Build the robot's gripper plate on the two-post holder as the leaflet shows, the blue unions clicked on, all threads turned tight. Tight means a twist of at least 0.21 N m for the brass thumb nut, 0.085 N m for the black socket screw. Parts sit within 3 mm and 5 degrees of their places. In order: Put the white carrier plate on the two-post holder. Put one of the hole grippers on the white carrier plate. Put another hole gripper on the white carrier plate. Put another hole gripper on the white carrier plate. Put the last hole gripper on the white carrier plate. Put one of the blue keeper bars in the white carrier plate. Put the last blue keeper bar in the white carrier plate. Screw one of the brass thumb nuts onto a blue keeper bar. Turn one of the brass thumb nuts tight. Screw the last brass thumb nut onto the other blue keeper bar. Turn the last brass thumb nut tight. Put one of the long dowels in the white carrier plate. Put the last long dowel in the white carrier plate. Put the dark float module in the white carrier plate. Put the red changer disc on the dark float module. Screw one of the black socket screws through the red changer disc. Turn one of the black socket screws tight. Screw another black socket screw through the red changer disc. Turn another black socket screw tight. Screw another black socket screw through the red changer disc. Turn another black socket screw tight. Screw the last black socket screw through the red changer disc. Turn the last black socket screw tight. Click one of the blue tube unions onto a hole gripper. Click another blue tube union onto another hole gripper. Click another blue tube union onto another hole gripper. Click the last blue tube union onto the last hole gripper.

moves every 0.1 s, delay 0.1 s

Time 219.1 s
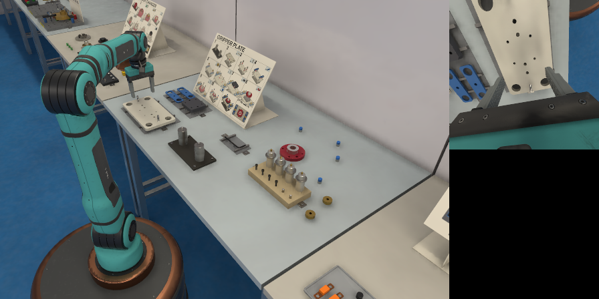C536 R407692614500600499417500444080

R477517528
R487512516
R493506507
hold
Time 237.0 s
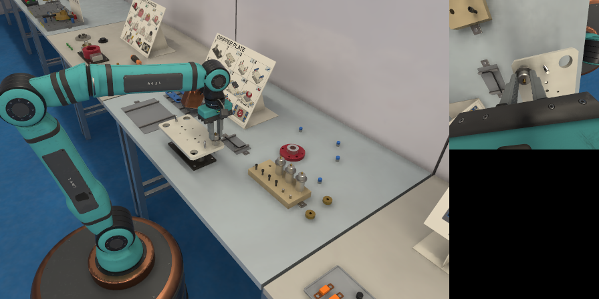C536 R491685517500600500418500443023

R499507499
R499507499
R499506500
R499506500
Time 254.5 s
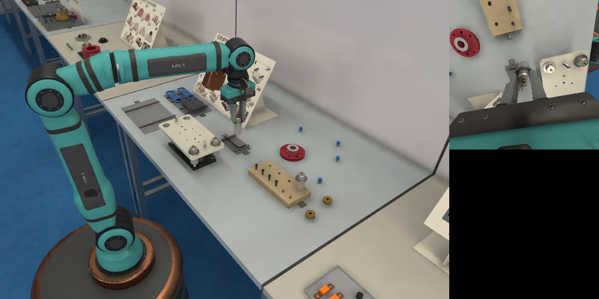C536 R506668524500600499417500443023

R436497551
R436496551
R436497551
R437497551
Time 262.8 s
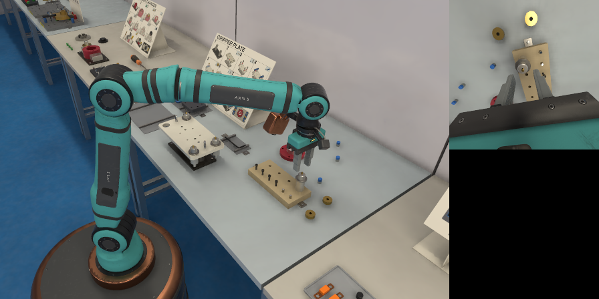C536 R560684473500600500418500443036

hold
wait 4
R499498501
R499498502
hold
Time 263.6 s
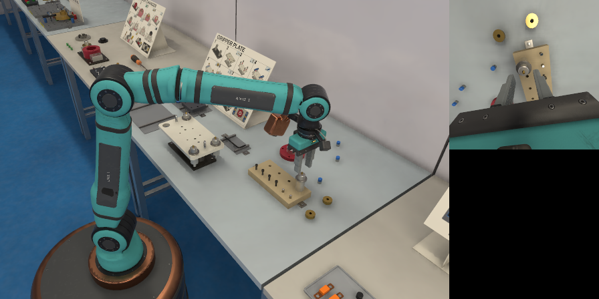C536 R561685473500600500418500443036

hold
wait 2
R498504500
R498510500
R498517500
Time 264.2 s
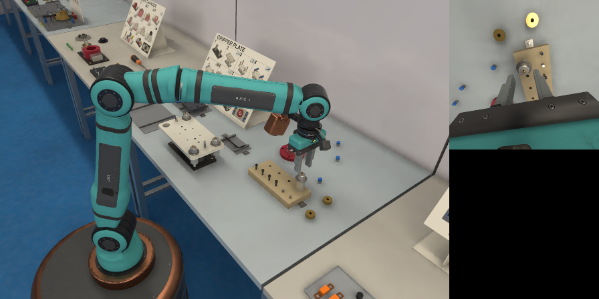C536 R560685474500600500418500443036

R499520500
R499520500
R499517501
R499510501
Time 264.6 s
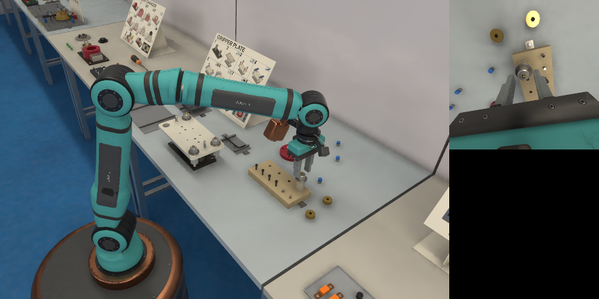C536 R560692473500600500418500443036

R499505501
hold
R498499500500500499485
hold
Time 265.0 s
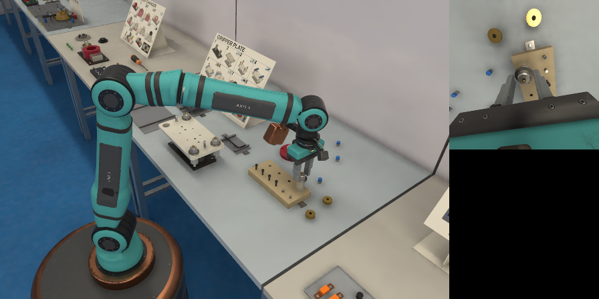C536 R561694473500600500418500443036

hold
R499499501500500500500
hold
R499498501500500500497
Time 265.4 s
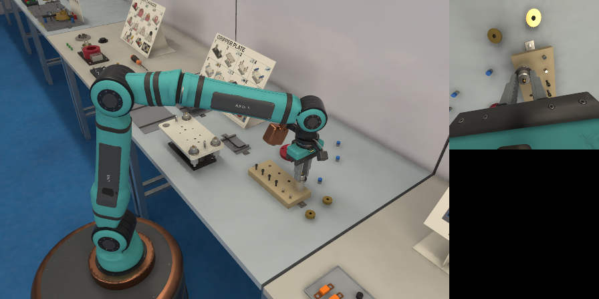C536 R560694473500600500418500443024

hold
hold
R499488500500500500490
R499477500500500500490
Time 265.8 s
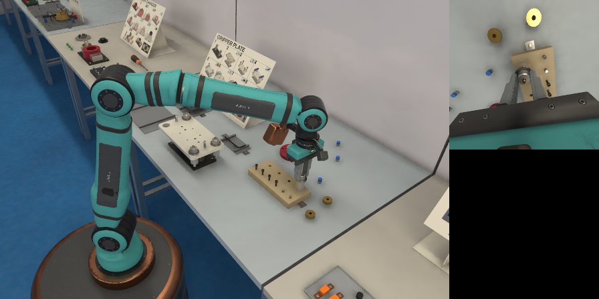C536 R560694474500600500418500443023

R499459500500500500490
R497447501
R489441506
R479444513
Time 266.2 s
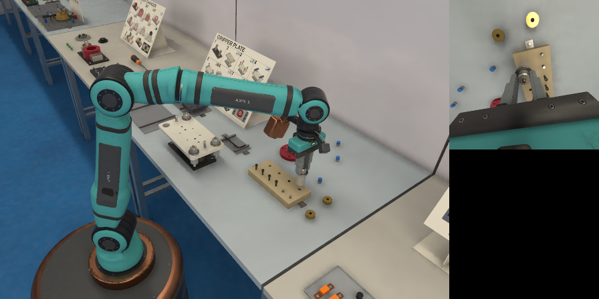C536 R560683473500600500418500443023

R464452523
R451461531
R441470536
R436477539
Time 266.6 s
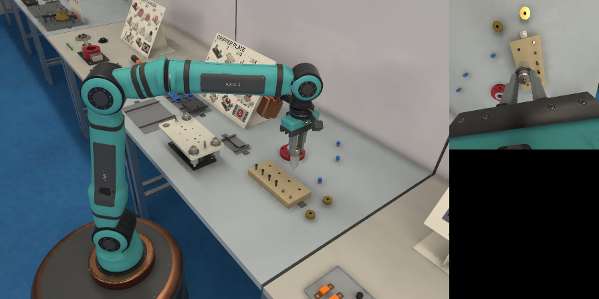C536 R550669480500600500418500443023

R434483540
R433487542
R432490542
R432492542
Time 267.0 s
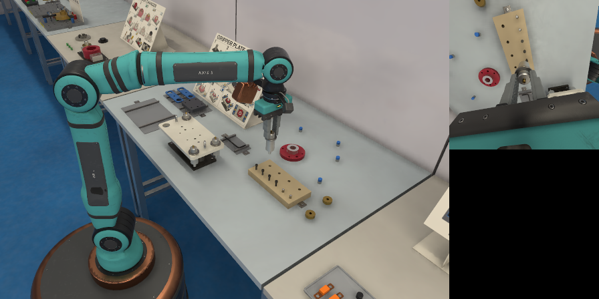C536 R531664492500600499418500443023

R432493542
R432494542
R432495541
R432495541
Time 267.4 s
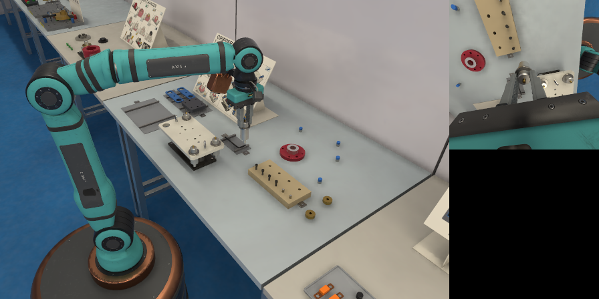C536 R511662505501600499418500443023

R432495541
R432495541
R432496542
R432496541
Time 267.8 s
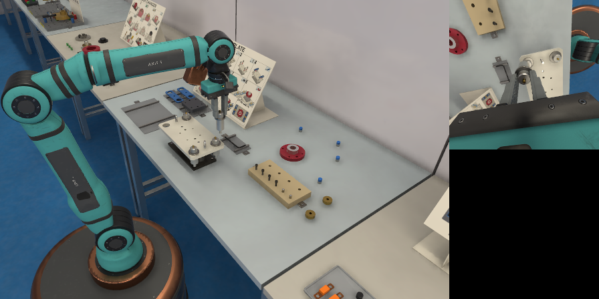C536 R490661518501600499418500443023

R432497541
R432498541
R433501542
R433504541
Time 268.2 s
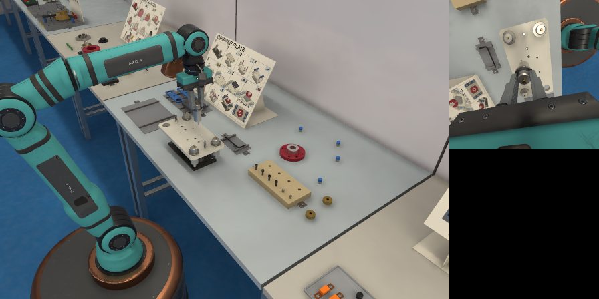C536 R470660531501600499417500444023

R434511541
R436517538
R447527532
R460535524
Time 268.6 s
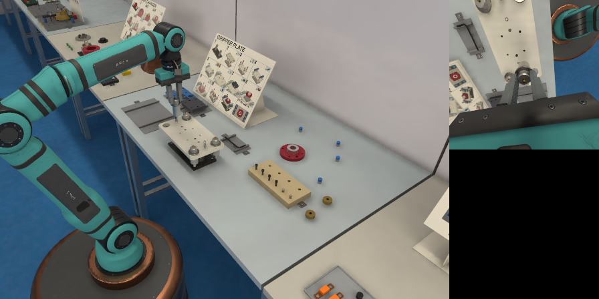C536 R451664543501600499418500443023

R475537515
R487533508
R494523503
R498512501
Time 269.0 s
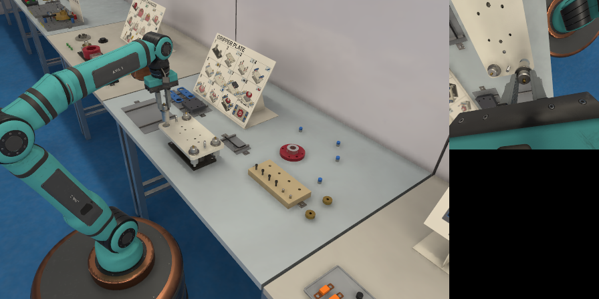C536 R443674548500600500418500443023

hold
hold
hold
hold
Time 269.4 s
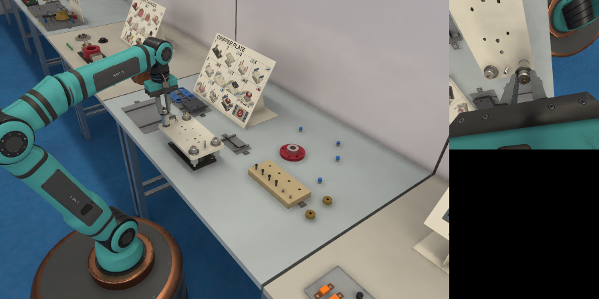C536 R443677548500600500418500443023

hold
hold
R499499499
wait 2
R500500499
R500501499
R499502499
R499504499
R499505500
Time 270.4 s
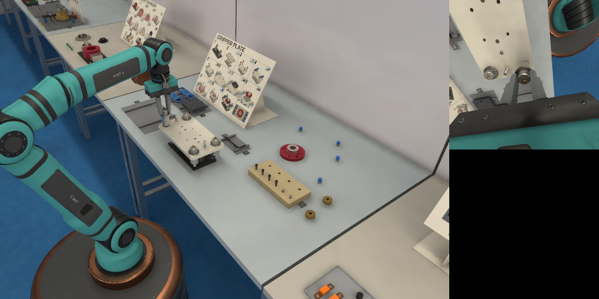C536 R443677548500600500418500443023

R499506500
R499507500
R499507500
R499507500
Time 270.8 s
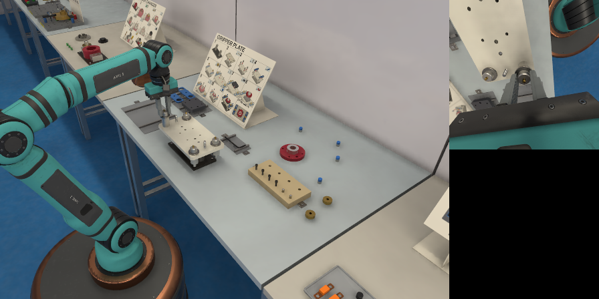C536 R443680548500600500418500443023

R499507500
R499507499
R499507499
R499507499
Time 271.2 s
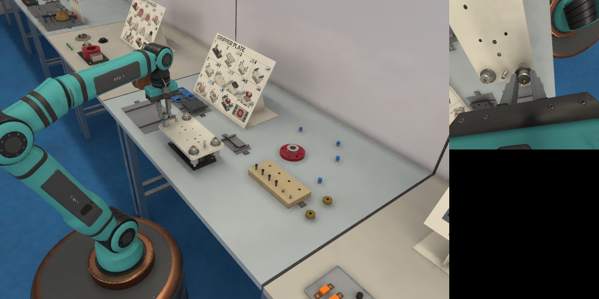C536 R443682548500600500418500443023

R499507500
R499507500
R499507500
R499507500
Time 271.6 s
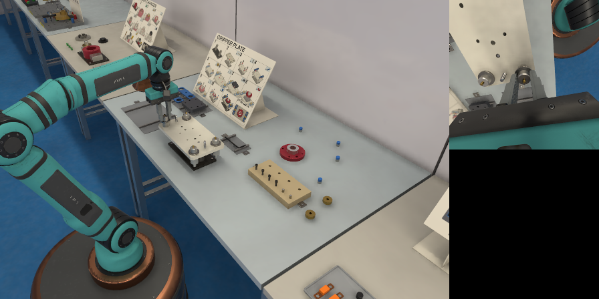C536 R443685548500600500418500443023

R499507500
R499507500
R499506500
R499506500
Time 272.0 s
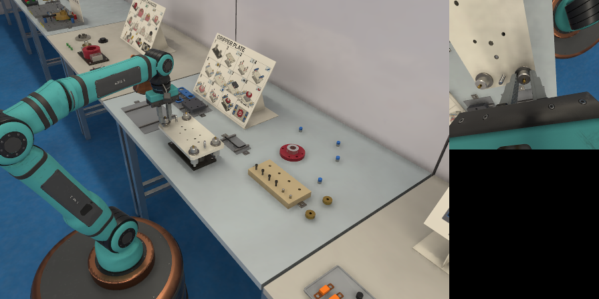C536 R443687548500600500418500443023

R499506499
R499505499
R499504499500500500513
hold
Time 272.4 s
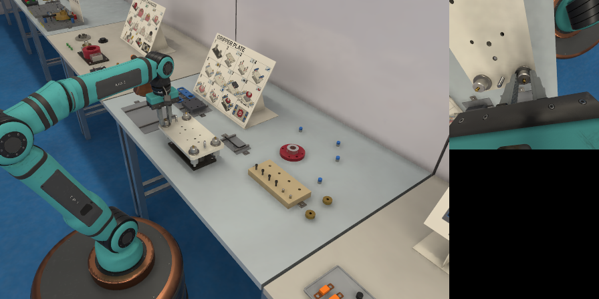C536 R443689548500600500418500443023

hold
hold
hold
hold
R500490500
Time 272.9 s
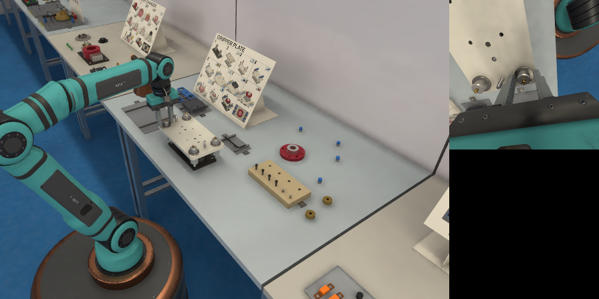C536 R443690548500600500418500443036

R500480501
R499473506
R499472514
R498478530
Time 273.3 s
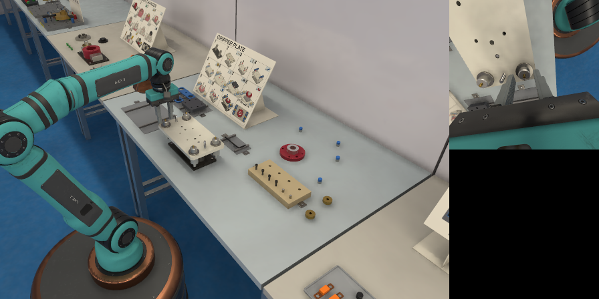C536 R443683549500600500418500443036

R497486547500500500512
R497496561
R496503569
R496508573
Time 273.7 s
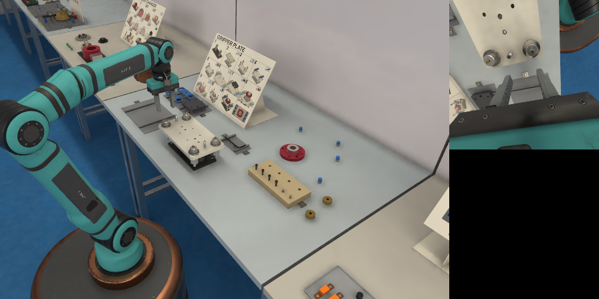C536 R443681565500600500418500443048

R495512574
R495514574501499500500
R495516574
R495516574
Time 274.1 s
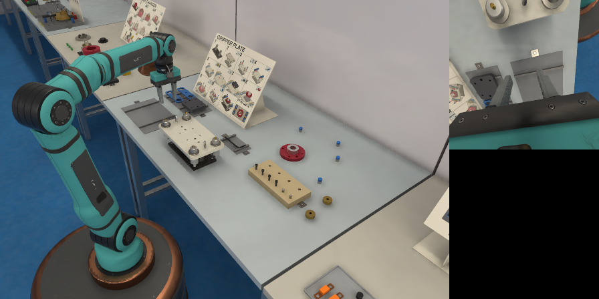C536 R442684587500600499418500443048

R496517573
R496518573
R496519573
R496521572501499500500
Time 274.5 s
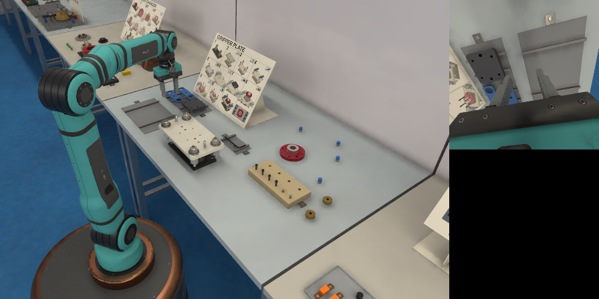C536 R441690609500600499418500443048

R496522571
R496523567
R497523562
R498522548
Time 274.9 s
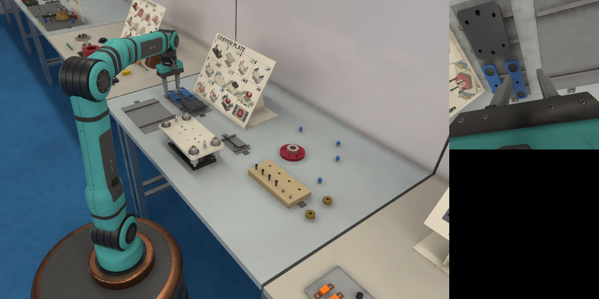C536 R440697631500600500418500442048

R498519534
R498512519
hold
hold
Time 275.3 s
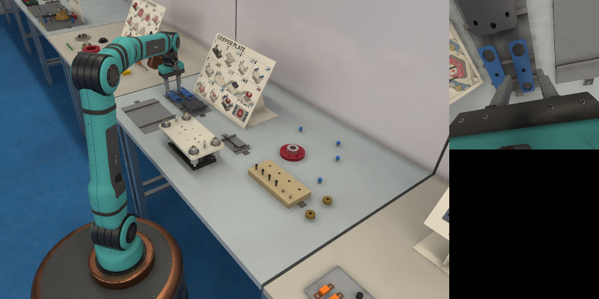C536 R439702639500600500418500442048

R500500500
hold
hold
hold
hold
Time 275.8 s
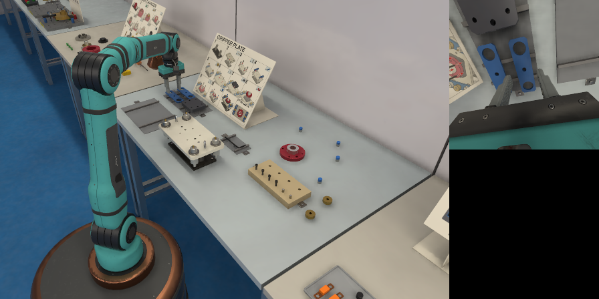C536 R439702640500600500418500442048

R500498498
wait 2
R500507497500501500500
R500515497500502500500
R500522497
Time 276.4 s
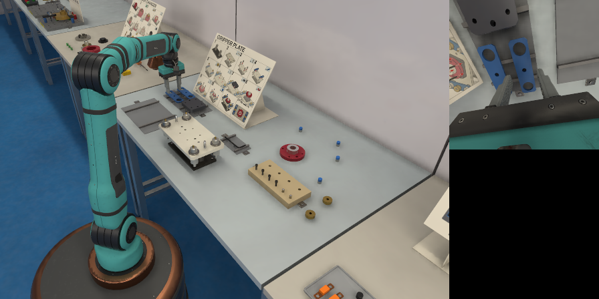C536 R440704639500600500418500443048

R500523498
R500517498
hold
hold
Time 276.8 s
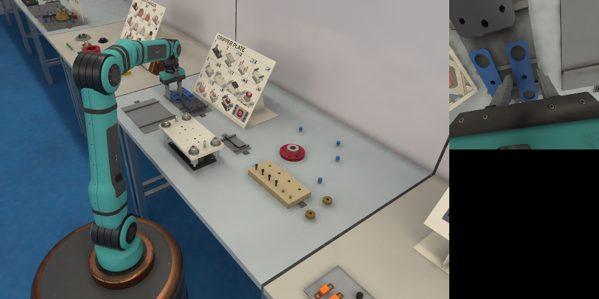C536 R440710639500600500417500444048

R499500499500500500460
R499499499500500500460
R499499499500500500464
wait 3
R500489498500497500500
R500479495500494500500
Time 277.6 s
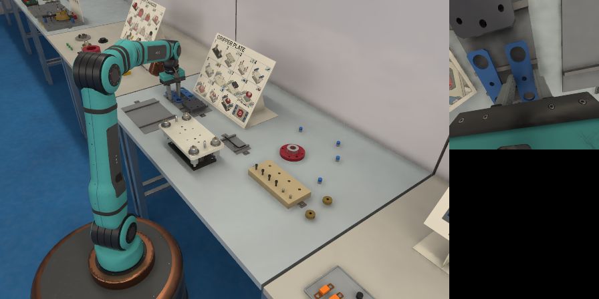C536 R440711639500600500417500444035

R502465484500486500500
R504456471500478500500
R506454455500471500500
R508457444500468500500
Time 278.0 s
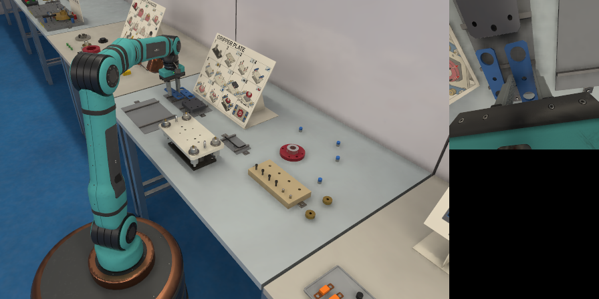C536 R440701634500600500427500432035

R509463435500466500500
R510468431499465500500
R511472428499465500500
R511476427499465500500
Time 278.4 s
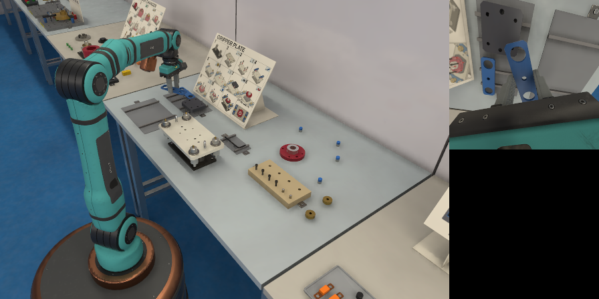C536 R443690615500600501456501410035

R511478426499465500500
R511480426500465500500
R511481425499465499500
R511483425499465499500
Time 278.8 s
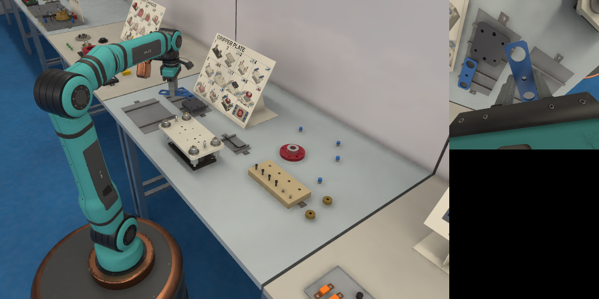C536 R447684594499600501492501400035

R511485424499465499500
R511488425499465499500
R511493427499466500500
R510499432499469500500
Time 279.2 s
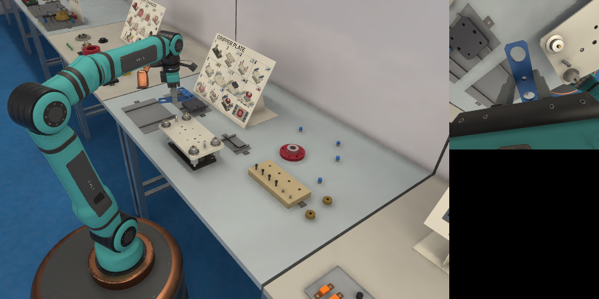C536 R450679571500600501529501404035

R508506447499474500500
R505512463499481499500
R502511480499488499500
hold
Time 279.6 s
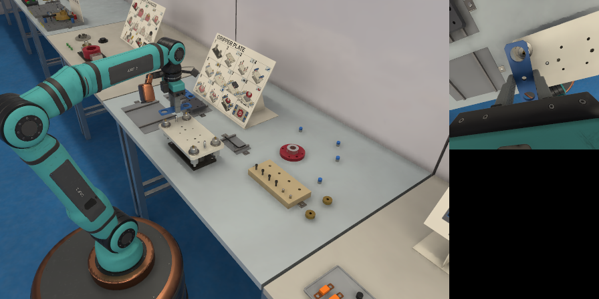C536 R452681555500600500553501415035

hold
hold
hold
hold
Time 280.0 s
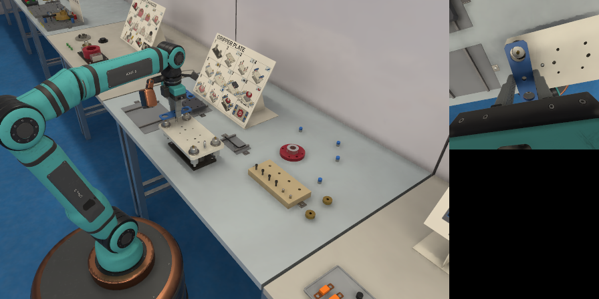C536 R453683554500600500556500417035

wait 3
R499499500
hold
hold
R499500500
R499501500
R499502499500501500500
R499504499
R499506499
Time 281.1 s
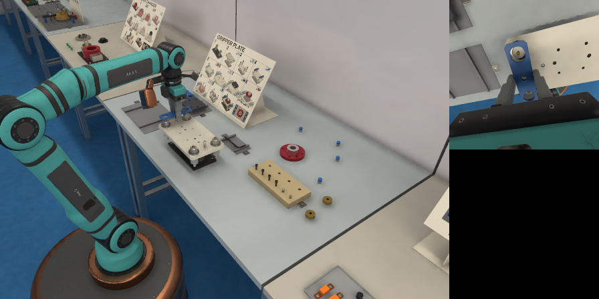C536 R453683554500600500556500417035

R499507500
R499507500
R499507500
R499507499
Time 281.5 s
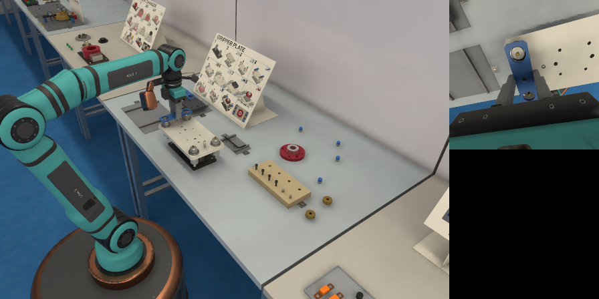C536 R453686554500600500555500417035

R499507499
R499507499
R499507500
R499507500
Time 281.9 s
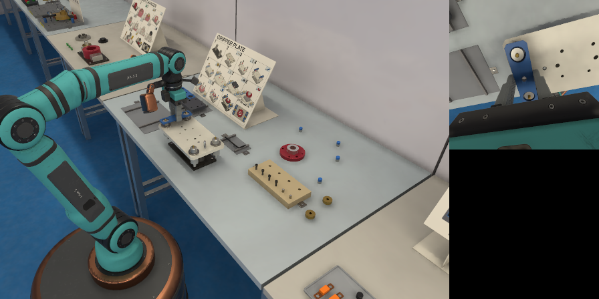C536 R453688554500600500555500417035

R499507500
R499506499
hold
R499501499500500500513
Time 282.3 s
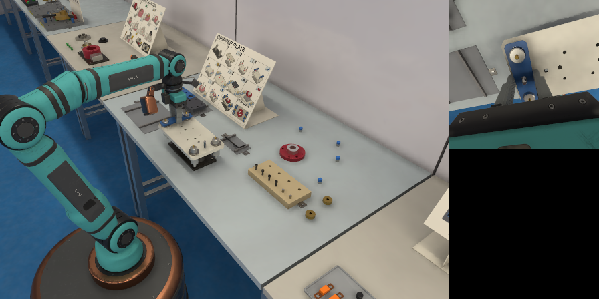C536 R453691554500600500555500417035

hold
hold
hold
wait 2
R500489500
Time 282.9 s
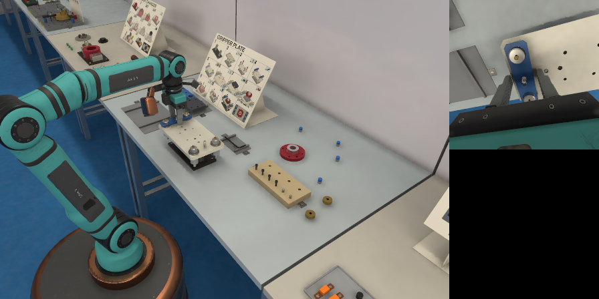C536 R453691554500600500555500417048

R500479501
R499467504500505500500
R499461511500510500500
R499465528500518500500
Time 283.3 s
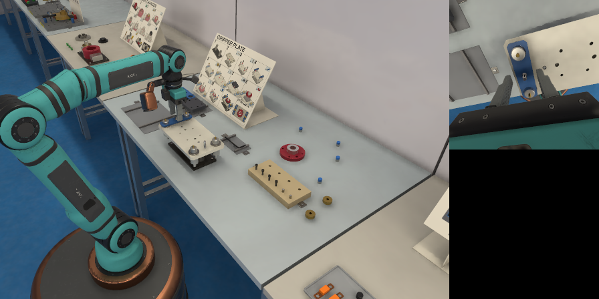C536 R453683555500600500552500415048

R499474546500524500500
R499487561500529500500
R499498571501532500500
R499506575501533500500
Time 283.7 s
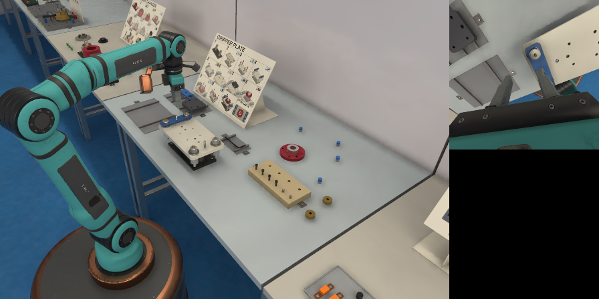C536 R453677571500600499527499404048

R498512576501534500500
R498516576501534500500
R498518575501534500500
R498520575501534500500
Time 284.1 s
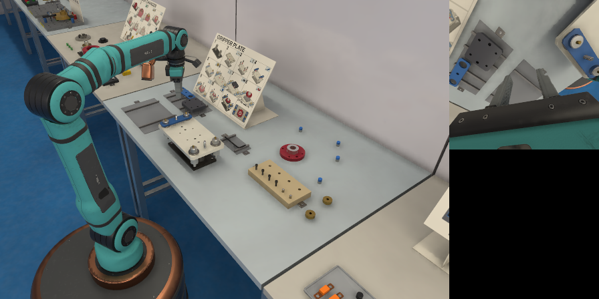C536 R453681594500600499492499400048

R498522575501534500500
R499523574501534500500
R499524574501534500500
R499524573501534500500
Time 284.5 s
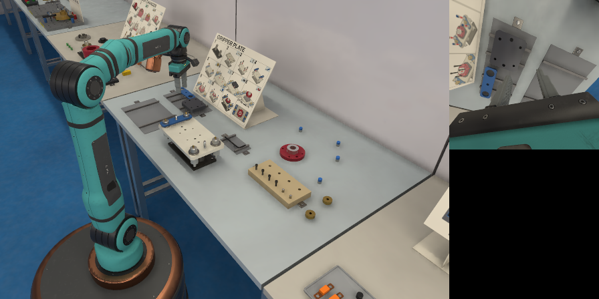C536 R453688616500600499457499410048

R499525572501534500500
R499526569501533500500
R499527564501531500500
R499526550501525500500
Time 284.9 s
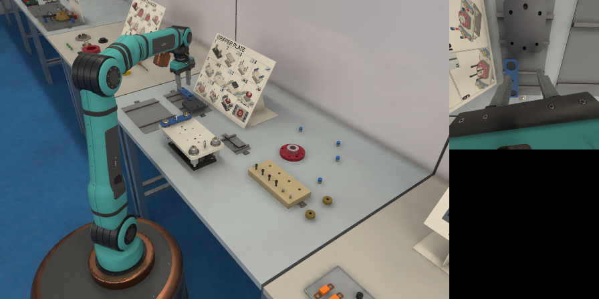C536 R453696638500600499428499430048

R499522535501519500500
R499515520501512500500
hold
hold
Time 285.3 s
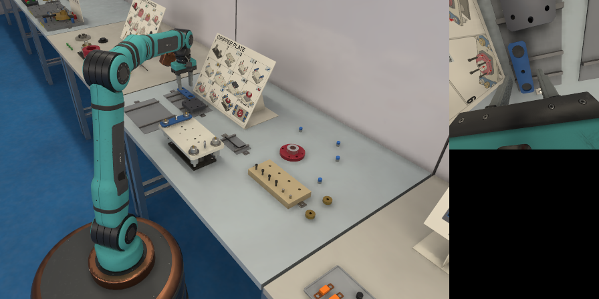C536 R453702647500600499418499443048

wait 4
R500498499
R500498498
hold
R500498498
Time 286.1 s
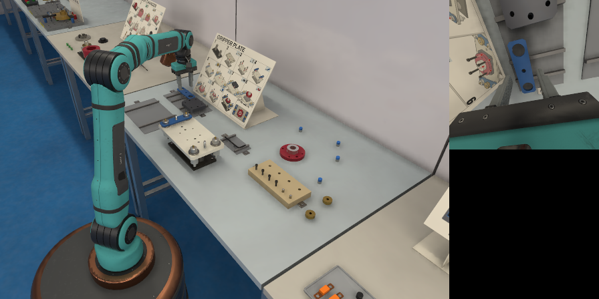C536 R453702647500600500417499444048

hold
hold
R499507500
R499516500
R499523500
